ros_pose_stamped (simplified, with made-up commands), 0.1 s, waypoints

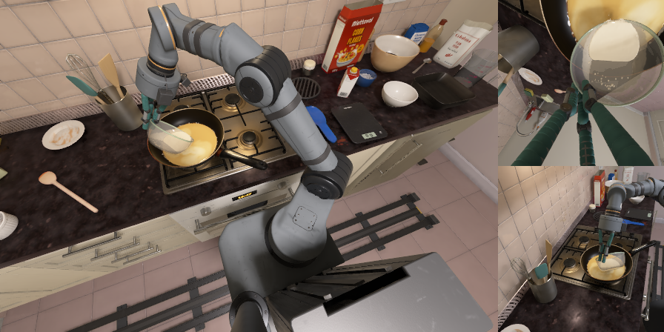R 512 306 198, 4 52 -86, -34 -80 -50, 9. Camera 4 147 653, 48 -17 -86, -33 -94 0
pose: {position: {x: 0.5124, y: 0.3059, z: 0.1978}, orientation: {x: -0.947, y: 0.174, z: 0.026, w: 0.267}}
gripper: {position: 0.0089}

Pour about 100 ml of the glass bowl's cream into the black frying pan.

pose: {position: {x: 0.5040, y: 0.3168, z: 0.1908}, orientation: {x: -0.965, y: 0.163, z: -0.033, w: 0.202}}
gripper: {position: 0.0000}
